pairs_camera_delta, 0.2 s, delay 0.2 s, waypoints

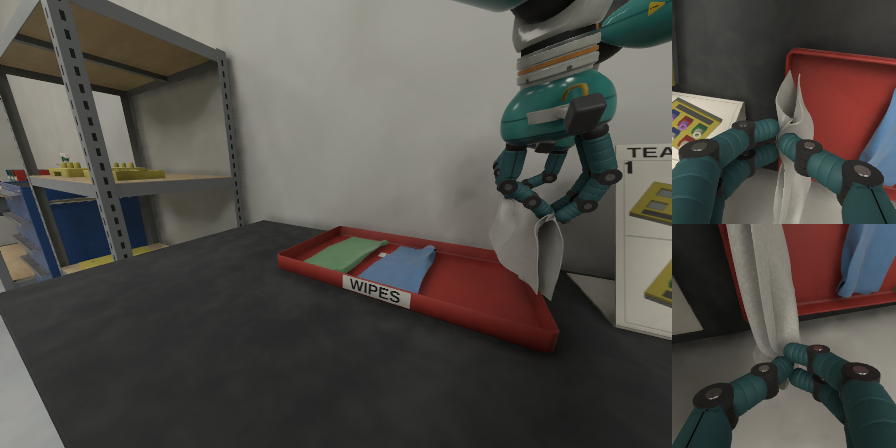R 355 -68 443, 7 76 64, -85 -29 45, 0, tips 0 -1 143, 12 8 147, -12 11 145. L 268 -20 283, 29 89 35, -85 7 53, 0, tips 0 4 142, 12 -12 146, -12 -12 146. Base. Head 5 15. Camera 234, 0 -97 -26

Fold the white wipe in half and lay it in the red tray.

R: position x=+0 y=+14 z=+4 thumb thumb_x=+0 thumb_y=+18 thumb_z=-11 index index_x=+0 index_y=-19 index_z=-9 middle middle_x=+0 middle_y=-13 middle_z=-6 | L: position x=+0 y=+14 z=+4 thumb thumb_x=+0 thumb_y=-15 thumb_z=-8 index index_x=+0 index_y=+14 index_z=-7 middle middle_x=+0 middle_y=+16 middle_z=-7 | base forward=-1 left=+0 turn_left=+0.0 | head pan=-0.4 tilt=+0.0
